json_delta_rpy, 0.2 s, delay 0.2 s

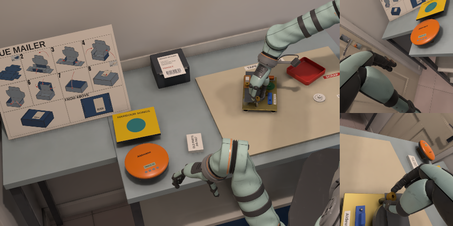R 373 -385 65, 0 0 -100, 41 91 0, 9, tips 14 24 104, 14 55 105, 5 37 54. L 391 102 194, 0 0 -100, -100 0 0, 81, tips 13 10 103, 18 -89 104, 3 -89 105. Base. Camera 84 775 1222, 33 -62 -71, -92 -39 -8

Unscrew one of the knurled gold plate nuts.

{"right": {"position": {"x": 0.0, "y": 1.6, "z": 0.3}, "rotation": {"roll": 0.4, "pitch": -0.1, "yaw": -11.5}, "grip": 0.13, "thumb": {"thumb_x": 0.3, "thumb_y": -0.9, "thumb_z": 0.0}, "middle": {"middle_x": 0.0, "middle_y": 0.6, "middle_z": -0.2}}, "left": {"position": {"x": -0.1, "y": 0.3, "z": 0.0}}}
